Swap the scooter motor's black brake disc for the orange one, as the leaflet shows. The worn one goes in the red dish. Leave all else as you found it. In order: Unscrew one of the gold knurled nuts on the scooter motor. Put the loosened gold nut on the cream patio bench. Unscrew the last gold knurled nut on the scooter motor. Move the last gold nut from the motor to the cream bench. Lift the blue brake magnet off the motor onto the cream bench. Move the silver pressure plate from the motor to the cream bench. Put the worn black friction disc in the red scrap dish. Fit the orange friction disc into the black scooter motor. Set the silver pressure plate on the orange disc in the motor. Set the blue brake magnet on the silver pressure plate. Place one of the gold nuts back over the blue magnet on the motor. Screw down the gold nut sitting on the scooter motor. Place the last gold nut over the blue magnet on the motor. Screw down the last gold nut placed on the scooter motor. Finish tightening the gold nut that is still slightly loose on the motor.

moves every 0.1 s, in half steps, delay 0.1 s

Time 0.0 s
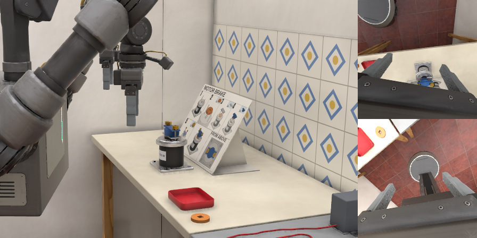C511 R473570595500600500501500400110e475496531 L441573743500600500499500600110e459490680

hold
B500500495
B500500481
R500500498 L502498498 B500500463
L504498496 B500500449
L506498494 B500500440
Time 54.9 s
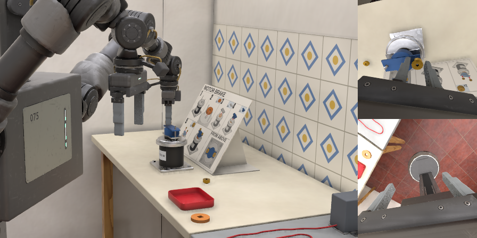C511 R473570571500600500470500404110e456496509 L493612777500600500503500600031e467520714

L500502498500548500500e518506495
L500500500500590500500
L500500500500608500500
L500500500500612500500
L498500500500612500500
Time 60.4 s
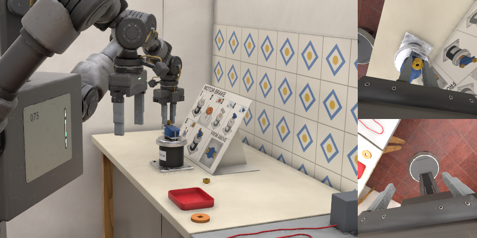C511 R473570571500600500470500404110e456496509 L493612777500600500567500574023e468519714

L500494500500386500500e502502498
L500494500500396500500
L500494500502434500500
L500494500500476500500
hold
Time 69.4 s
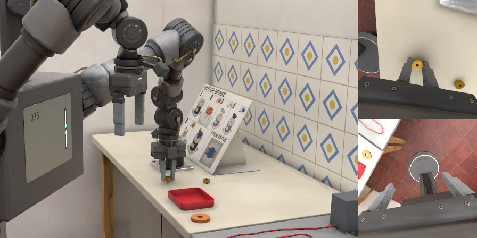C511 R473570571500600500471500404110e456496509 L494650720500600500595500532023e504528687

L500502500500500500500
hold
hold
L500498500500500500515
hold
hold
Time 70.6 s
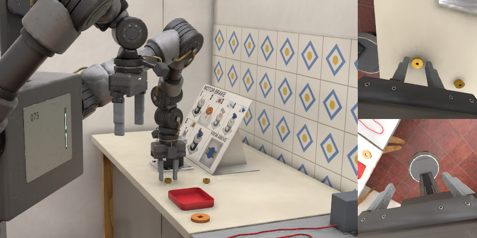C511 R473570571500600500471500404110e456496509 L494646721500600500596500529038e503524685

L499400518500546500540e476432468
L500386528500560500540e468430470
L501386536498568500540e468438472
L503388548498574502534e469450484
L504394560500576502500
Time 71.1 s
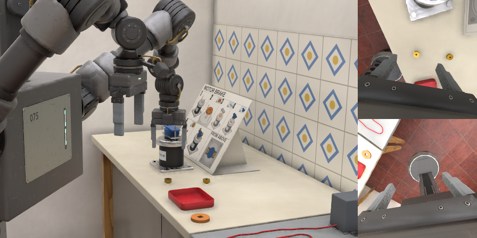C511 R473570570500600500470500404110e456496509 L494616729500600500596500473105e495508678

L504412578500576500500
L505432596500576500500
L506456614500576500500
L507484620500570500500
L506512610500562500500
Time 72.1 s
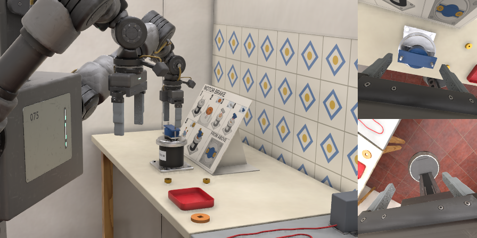C511 R473570571500600500470500404110e456496509 L497613768500600500535500406110e483524707

L498522498
hold
hold
L500498500
L500498500500500500471
hold
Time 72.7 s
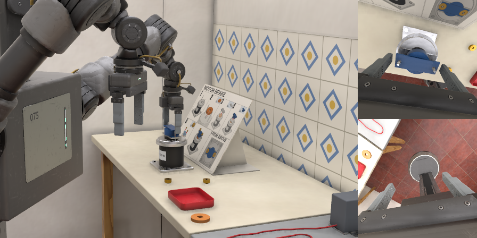C511 R473570570500600500470500404110e456496509 L497616768500600500535500406110e484525707

L500500500
hold
hold
hold
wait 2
L500476498
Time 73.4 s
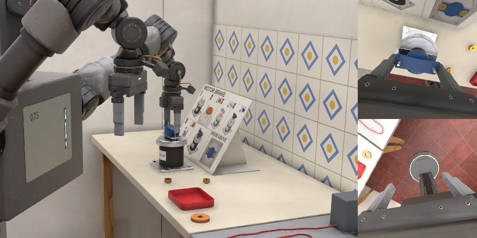C511 R473570571500600500471500404110e456496509 L497616768500600500535500406092e484525707

L500454498
L500440498
L500436496
L498426494
L493422488502502500500
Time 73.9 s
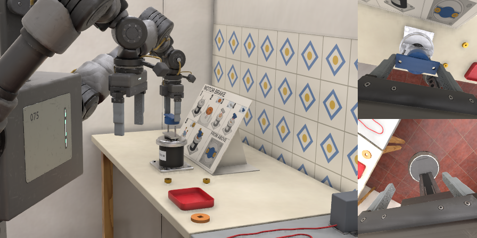C511 R473570571500600500470500404110e456496509 L497601768500600500535500406092e480517705

L481438459500506500500
L467464426500508500500e527450428
L457498401500510502500e552466414
L452530391500512502500e566490415
L455560401500512502500e565514435
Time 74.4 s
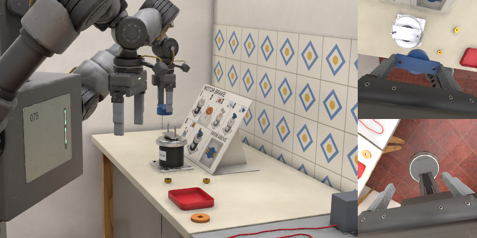C511 R473570570500600500470500404110e456496509 L488596748500600501528501404092e490508686

L460582413498514500500
L467598432498514500500
L472610450498514502500
L481618463498512502500
L488618475500512500500
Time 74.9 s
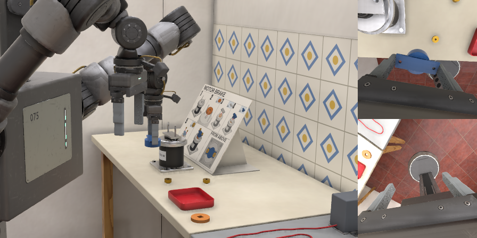C511 R473570571500600500470500404110e456496509 L480628731500600500514500401092e503523683

L493608486500510500500
L495594492500508500500e506560534
L498564496
L498534498
L498510498
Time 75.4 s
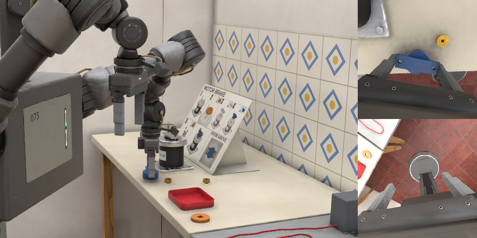C511 R473570571500600500471500404110e456496509 L479647729500600500509500400092e506537690

hold
L500498498
hold
L500498500500500500518
hold
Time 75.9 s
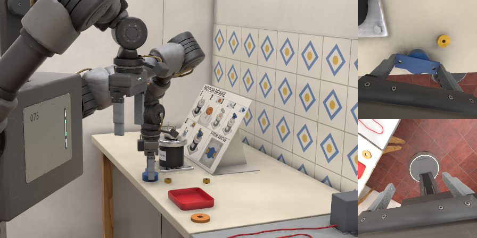C511 R473570571500600500470500404110e456496509 L479647729500600500509500400093e506537691

hold
hold
hold
hold
L500478500
L500450500
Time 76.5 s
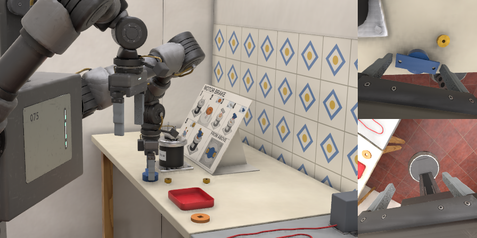C511 R473570571500600500470500404110e456496509 L479647729500600500509500400110e506536690

L500418502500496500500
L502394506500490500500
L507382516500488500500
L512382527500488500500e470424474
L519390545500486500500e459432489
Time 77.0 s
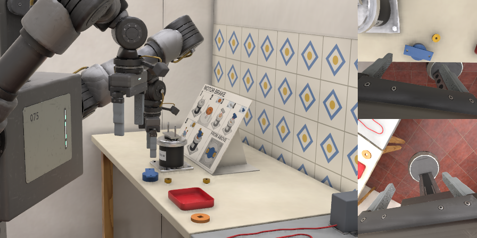C511 R473570570500600500470500404110e456496509 L480621732500600500516500401110e501518682

L529402564500484500500
L538426583500486500500
L545450599500486500500
L550478611500486500500
L548504609500488500500
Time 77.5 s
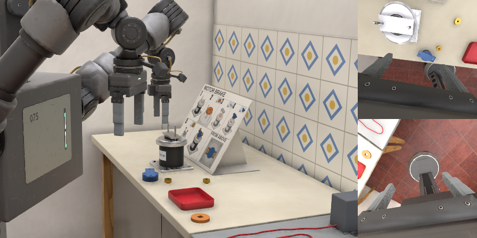C511 R473570570500600500471500404110e456496509 L491600755500600500530500405110e488512693

L538530583500492500500
L526552552500494498500
L514574525502496498500
L505582508
L502568500
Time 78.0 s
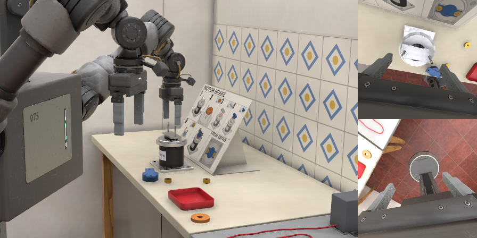C511 R473570571500600500470500404110e456496509 L497615768500600500535500406110e484526707

L500546500
L498522500
hold
hold
hold
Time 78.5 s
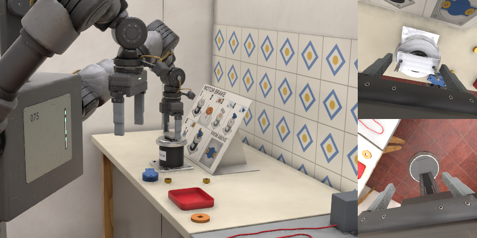C511 R473570571500600500471500404110e456496509 L496621768500600500535500406110e486529708

L502500500500500500471
L500500500
hold
hold
hold
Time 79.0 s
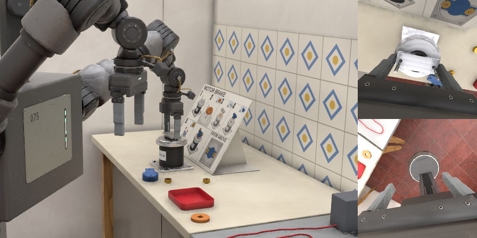C511 R473570571500600500470500404110e456496509 L497621768500600500535500406091e486529708

hold
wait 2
L500476498
L500454498
L500442498
L500440498
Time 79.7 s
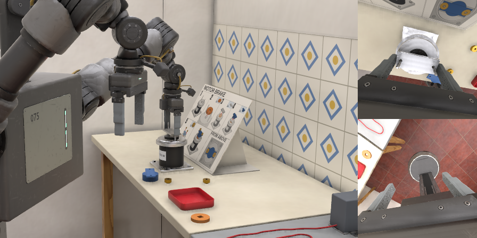C511 R473570571500600500471500404110e456496509 L497615768500600500535500406091e484525707

L500432498
L503428490
L511438461
L521458426e531450432
L529490400e556462410
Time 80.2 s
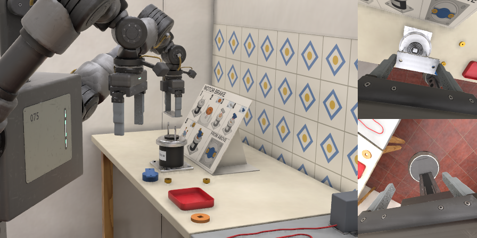C511 R473570571500600500471500404110e456496509 L498599763500600500535500406091e485513697

L534522385e569482403
L532554389e572506413
L527578406e565526431
L519598426e557544456
L514610443e550558474
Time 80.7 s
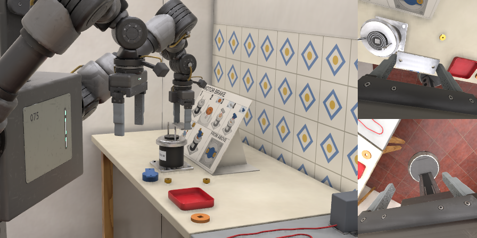C511 R473570570500600500470500404110e456496509 L507611735500600501535501406091e503517676

L511618459500502500500e544570495
L508620473e537576509
L503614484
L501598492
L500566498
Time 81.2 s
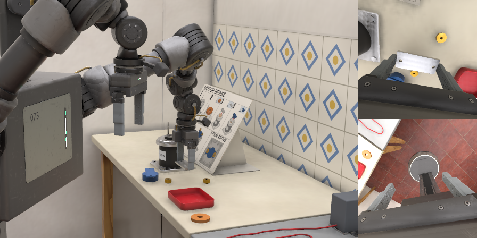C511 R473570571500600500470500404110e456496509 L509646727499600500534500406091e513537678

L500536498
L498514498
hold
hold
hold
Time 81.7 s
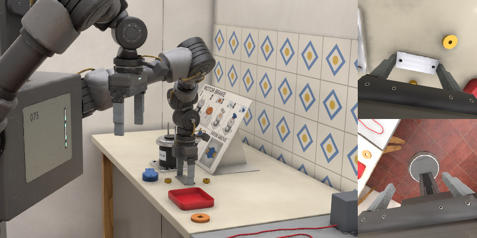C511 R473570570500600500470500404110e456496509 L509651726500600500534500406091e513541679

L500500500500500500519
hold
hold
hold
hold
hold
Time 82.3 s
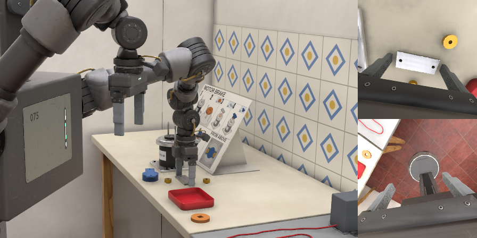C511 R473570571500600500470500404110e456496509 L509651727500600500534500406110e513541679

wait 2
L500470500500508500462
L500436502500520500500
L498408502500538500500
L496392506500554500500
L495382514500564500500e477434484
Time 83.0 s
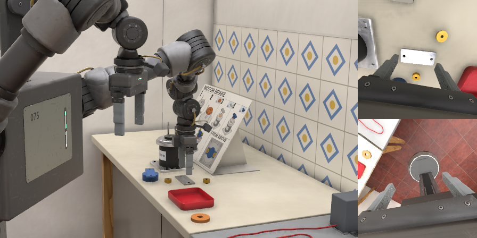C511 R473570571500600500471500404110e456496509 L509636727500600501514501401072e511530674

L494386525498568500500e469438494
L489390539498572500500e467448510
L484398553500574500500e464460527
L477412574500574500500e456472551
L472430588500572502500e447486574
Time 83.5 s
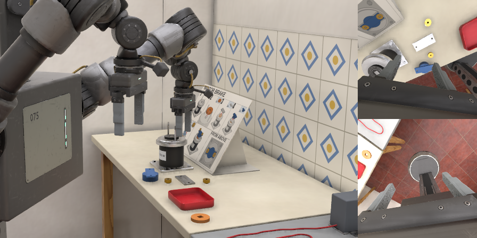C511 R473570570500600500471500404110e456496509 L505604739501600501445501417072e502517679

L469452602500570502500e437496593
L468472609500568500500e423502602
L471500598500558500500e433522597
L476524582500546500500
L486554551500528500500
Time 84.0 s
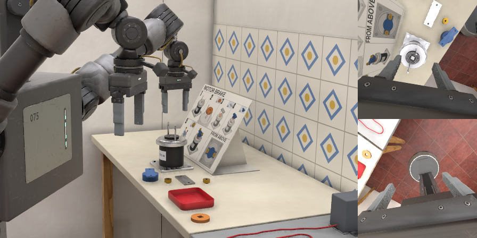C511 R473570571500600500471500404110e456496509 L498598763500600500410500456072e485520703

L494576523502512500500
L500590506
L500590500
L498568500
L498544500
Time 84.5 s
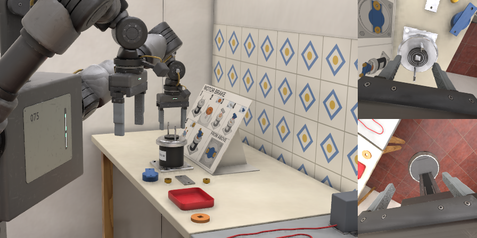C511 R473570570500600500470500404110e456496509 L497621768500600500406500465072e489534707

L500520500
L498504498500500500500
hold
hold
L500500500500500500469
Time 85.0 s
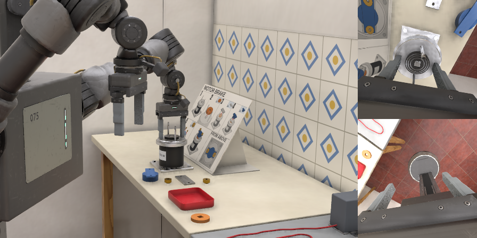C511 R473570570500600500471500404110e456496509 L496623768500600500406500465072e490536708

hold
hold
hold
hold
hold
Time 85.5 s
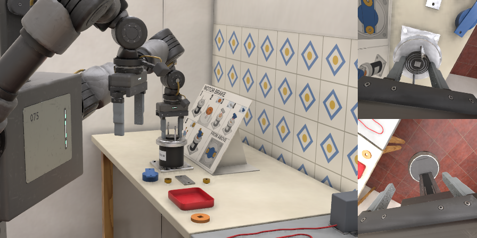C511 R473570571500600500470500404110e456496509 L497623768500600500406500465052e490536708

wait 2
R500500472500502500500e484488475 L500478500
R500500444500504500500e472482450 L500452500
R499500426500506500500e463482438 L500418498
R498500420500506500500e465488436 L499398492
R501498426500506500500e473496438 L503408480500492500500
